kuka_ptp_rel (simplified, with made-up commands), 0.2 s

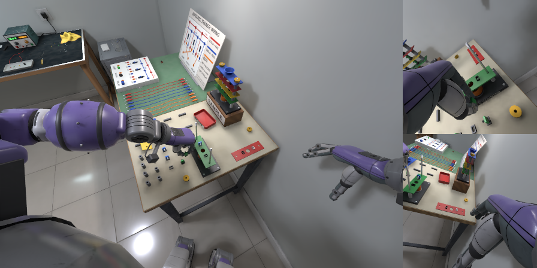R joints 17 93 -31 133 67 -33 28, 328 -249 201, -8 16 -98, 91 42 0, 96, tips 15 -12 123, 21 106 124, 4 106 125, -13 107 122. L joints 58 66 -82 123 45 -38 19, 343 149 99, 0 1 -100, -65 76 0, 2, tips 15 -34 124, 17 -57 126, 6 -44 66, -10 -41 58. Torso joints 523. Base. Camera 92 20 606, 56 16 -82, 27 -96 0

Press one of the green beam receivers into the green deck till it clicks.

R: PTP_REL {A1 0.06, A2 0.23, A3 0.03, A4 0.09, A5 0.07, A6 0.16, A7 0.07}
L: PTP_REL {A1 1.96, A2 -6.45, A3 0.66, A4 -0.22, A5 -1.89, A6 -5.90, A7 4.28}
L: GRIP(0.0)
L: SET_middle({middle_x 0.0, middle_y -0.1, middle_z -1.4})
